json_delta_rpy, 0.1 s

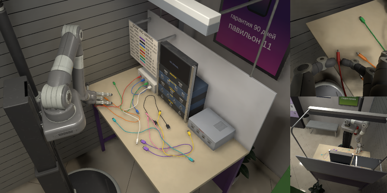R 275 429 9, 36 54 -76, 89 -43 12, 14, tips 0 -20 157, 30 124 158, 0 18 160, -30 123 159. Camera 146 -994 1338, 25 68 -69, 94 -35 0

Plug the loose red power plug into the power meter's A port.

{"arm": {"grip": 0.04, "thumb": {"thumb_x": 0.0, "thumb_y": 2.2, "thumb_z": -0.1}, "middle": {"middle_x": 0.0, "middle_y": -2.4, "middle_z": 0.0}}}
